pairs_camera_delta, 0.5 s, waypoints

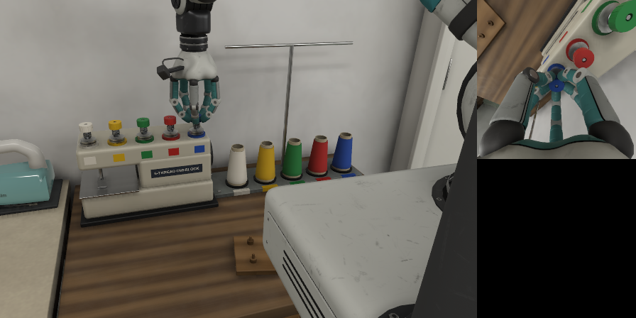R -99 -101 888, -2 90 43, -5 -43 90, 20, tips 0 -17 147, 16 -6 146, 11 15 146, -12 15 147, -17 -6 146. Base. Camera 524, 2 -90 -44

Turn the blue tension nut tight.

position x=+0 y=-1 z=+1 rotation rx=-1.2 ry=+55.5 rz=+26.5 grip=-14 thumb thumb_x=+0 thumb_y=+15 thumb_z=-8 index index_x=-19 index_y=+8 index_z=-12 middle middle_x=-14 middle_y=-15 middle_z=-12 ring ring_x=+14 ring_y=-18 ring_z=-13 little little_x=+20 little_y=+3 little_z=-12 | base forward=+0 left=+0 turn_left=+0.0
